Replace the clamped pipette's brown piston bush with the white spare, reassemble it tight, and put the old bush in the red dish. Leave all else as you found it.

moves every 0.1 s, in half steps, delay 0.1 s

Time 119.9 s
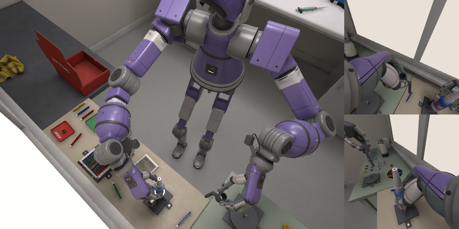C557 R499692297561578513520501402019t515523625i515571625m506544574r490540566e463654386 L549664284435575493489500599020t516471625i521435625m504436626r488440622e639660344

R505502510498570499500t501511498i501490498m500500497r500500497e458526569
R508500509500570497500t501511498i501490498m500500497r500500497e481532552
R509500508500572497500t501512497i501488497m500500497r500500497e504540535
R507500507500576500500t503514497i502486497m500500497r500500497e525550520
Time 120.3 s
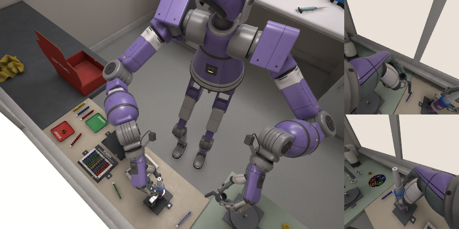C557 R499692298559578481469501405017t514525624i515570625m506544570r490540562e454660401 L549665284435575493489500599020t515471624i521435625m504436626r488440622e639660344

R509500505500580500500m500500497r500500497e546558503
R509500505499582499500t503513497m500500497r500501497e564556485
R509500502499582499500m500500497e576546468
R510498501500584500500e586536453
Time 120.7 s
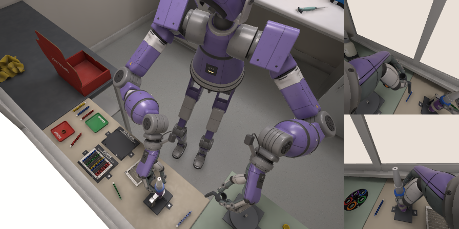C557 R499691299540578451422500437017t514525624i516570625m506544566r490541558e462671403 L549664284435575492489500599020t515471624i521435625m504436626r488440622e639660344

R510500501500584500500m500501498r500501499e588516439
R508500499501584501500e594502433
R510500498501584501500
R511500496503584500500t504514497m500500499r500501499e602474427
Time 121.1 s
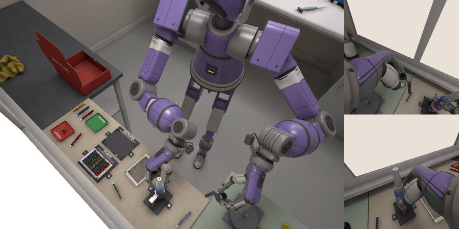C557 R500692298501577437400500499018t513524624i516569625m506545563r490542557e485676389 L549664284435575492489500599020t515471624i521435625m504436626r488440622e639660344

R508500497503576500500e582454428
R507498495501562501500e579460447
R504498498501544501500t502507499i500494499e576482471
R503500500503524500500t501500500i501500500
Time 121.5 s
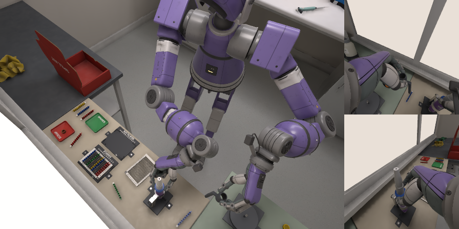C557 R500691298475577441408501539018t513524624i515569625m506545563r490543556e497670379 L549664284435575492489500599020t515471624i521435625m504436626r488440622e639660344

R500502500503500500500t501499500i501501500
R496500502501472499500t500498500i500501500e449510516
R492502503501444499500t501498500i500501500e400512532
R490502502501422501500t500497500i500502500e377510549
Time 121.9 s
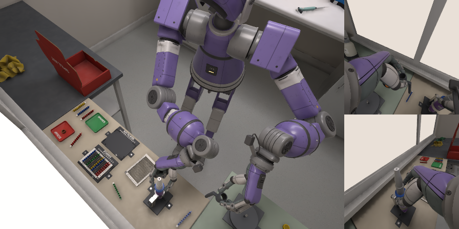C557 R500691298484577439403501526022t513522624i516572626m506545563r490543556e493671381 L549665284435575493489500599020t515471624i521435625m504436626r488440622e639660344

R490504502501410501500t500497500i500503500e375508566
R490504502503406500500t500497500e387508574
R491500498501408499500t501498500m500499505r500498504e400494571
R493500496501406498500m500499506r500499505e402476566
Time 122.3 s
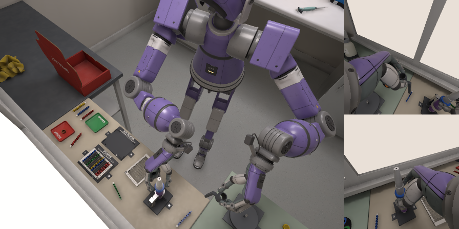C557 R500692298519578441405500469026t513519624i516574626m506545563r490543556e474672392 L549665284435575493489500599020t515471624i521435625m504436626r488440622e639660344

R491498495501406499500t501500500m500500507r500499505e411456550
R491500495501404499500t501500500i499501500m500500506r500499506e423442533
R493496493500414497500m500500505r500499505e443436511
R492494491499426499500
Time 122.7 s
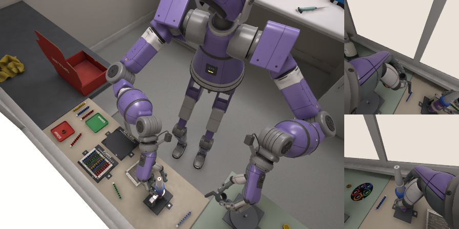C557 R500692298552579467445501416026t514518624i515575626m506544572r490540564e456664402 L549664284435575492489500599020t515471624i521435625m504436626r488440622e639660344

R492498491499434499500
R494496489499436499500m500500501
R495496490499434499500
R501496490500434500500t500501500i500497500
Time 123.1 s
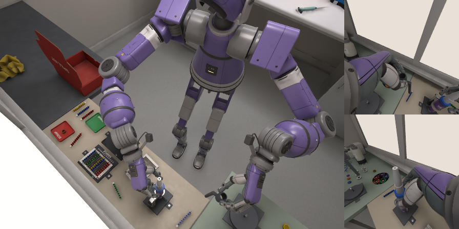C557 R499692298562578495491501400026t515518624i515576626m506544574r490540566e452654398 L549664284435575492489500599020t515471624i521435625m504436626r488440622e639660344

R502498491500436500500t500505500i500494500
R504498493498442499500i500494499
R504498498499460499500t500504500i500494499 Lt500491498i499508498m501503498
Rt500499500i500499500
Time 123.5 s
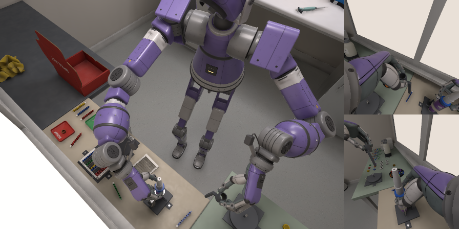C557 R499691297559577522534500406020t515522624i515570625m506544574r490540566e464651384 L549665284435575492489500599020t515471624i521435625m504436626r488440622e639660344

R496502502500510503500t501505499i501494499m500500499
R495502503500532503500t501511498i502488498m500500497r500500497
R496502507500552500500t501515497i502484496
R498502509500566500500m500500497r500500497
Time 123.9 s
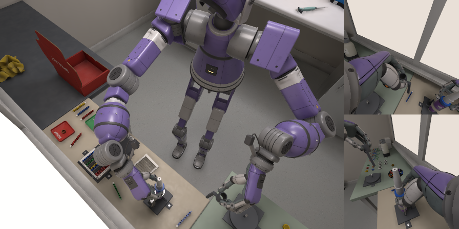C557 R499692297560578515523501403018t515523624i516569625m507544572r490540564e463652385 L549664284435575493489500599020t515471625i521436625m504436625r488440622e639660344

R499502510500568500500t502515497i502484496m500500497r500500497
R502502510499568499500m500500497e465510555
R503502508499564499500m500500497r500500497e486524541 Lt502489497i499506498
R505502510499568499500m500500497r500501497e506540527
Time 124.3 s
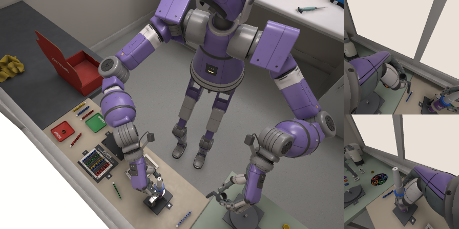C557 R499692298560578485475500403017t515524624i516569625m507544568r490540560e452654399 L549664284435575492489500599020t515471625i521436625m504436625r488440622e639660344

R506502508500574500500
R508500507500578500500t501513497m500500497r500501498
R507500507500580500500
R509500505497584500500
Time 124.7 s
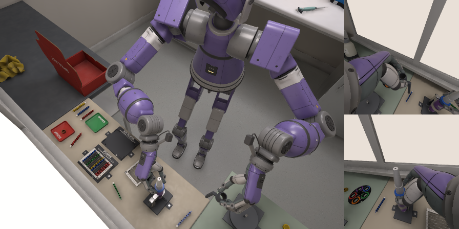C557 R499692298545578456430501429017t515525624i516570626m507544565r490542557e456664402 L549665284435575493489500599020t516471624i521435625m504436625r488440622e639660344

R509500502499584501500m500501498r500501499e583536448
R509500502500584500500e585514437
R510500501500584500500e592500432
R510500501501582501500e602494433
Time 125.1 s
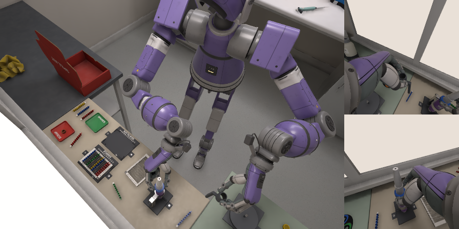C557 R500692298513578438402501481018t514524624i516569626m507545563r490543556e472671392 L549664284435575492489500599020t516471624i521435625m504436625r488440622e639660344

R510500498501582501500e615490436
R510500498501572501500e610484448
R507498498499558501500t503513497i501487496e601488467
R506500500500538500500t501505499i500494499e577496482
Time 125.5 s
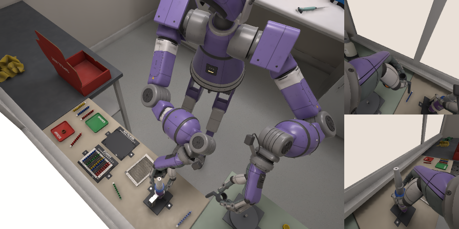C557 R500692298479578441406501534018t514524624i516569626m507545562r490543556e493670380 L549664284435575492489500599020t516471624i521435625m504436625r488440622e639660344

R503502500501516501500t500499500i501500500
R499500502502488501500i501501500 Lt500490498i500508498m500502500
R494500500500462500500t500498500i500501500e433512521
R492502501500438500500t500498500i500501500
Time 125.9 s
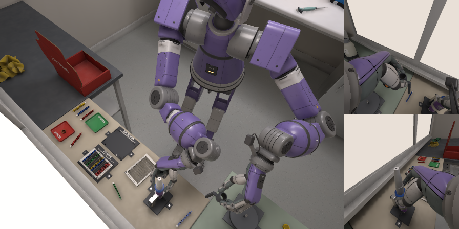C557 R500692298476578442408500538021t514522624i516571626m507545562r490543556e501670379 L549664284435575493489500599020t515471625i521435625m504435625r488440622e639660344

R490502502500418500500t500495500i500504500m500500501e380516557
R490502502501408499500m500499505r500498505e375510569
R490500499500406500500t501498500m500498507r500498506e383494570
R491500498500406500500m500499507r500498506e391480569
